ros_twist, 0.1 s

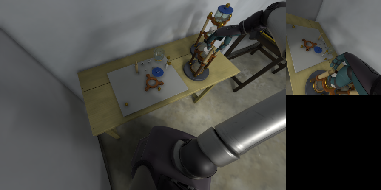R 629 2 286, 1 4 -100, 17 98 4, 28, tips 14 25 124, 24 68 125, 6 68 125, -10 40 60, -22 40 54. Camera 2 176 749, 42 16 -89, 36 -93 0

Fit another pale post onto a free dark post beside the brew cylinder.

twist: {linear: {x: 0.010, y: -0.054, z: 0.054}, angular: {x: 0.15, y: -0.03, z: 0.00}}
gripper: {position: 0.029}
thumb: {thumb_x: 0.000, thumb_y: 0.000, thumb_z: 0.000}
index: {index_x: 0.000, index_y: 0.000, index_z: 0.000}
middle: {middle_x: 0.000, middle_y: 0.000, middle_z: 0.000}
ring: {ring_x: 0.000, ring_y: 0.000, ring_z: 0.000}
little: {little_x: 0.000, little_y: 0.000, little_z: 0.000}
